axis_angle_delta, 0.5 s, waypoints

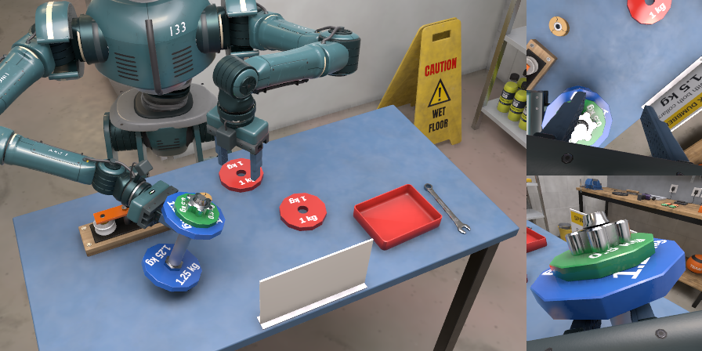R 519 44 155, 59 77 -24, 80 -52 31, 26. L 481 149 275, -1 0 -100, 69 72 0, 68. Base. Camera 1321 55 1056, -71 12 -69, 17 99 0

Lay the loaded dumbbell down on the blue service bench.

right position: -1.9 7.3 -2.3; rotation: -0.93 -0.35 -0.11 30.7; gripper: 0.8
left position: -0.1 0.0 0.1; rotation: 0.66 -0.57 0.49 0.1
base: 0.0 0.0 0.0
